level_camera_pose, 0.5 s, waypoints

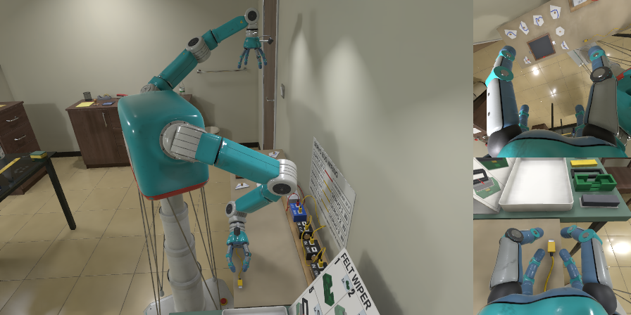R -24 802 711, 2 53 -85, -71 60 36, 40, tips 0 -27 123, 26 0 123, 0 27 123, -26 0 123. L 70 217 1429, 0 100 0, 44 0 -90, 126, tips 0 73 123, 73 0 123, 0 -73 123, -73 0 123. Base. Camera 868, -2 45 89, 100 4 0
R494700428502553415429560536040t500500500i500500500m500500500r500500500 L518554607500600500544500410126t500500500i500500500m500500500r500500500 B500500500

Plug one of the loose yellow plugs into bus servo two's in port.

R495711423503553415428560535040
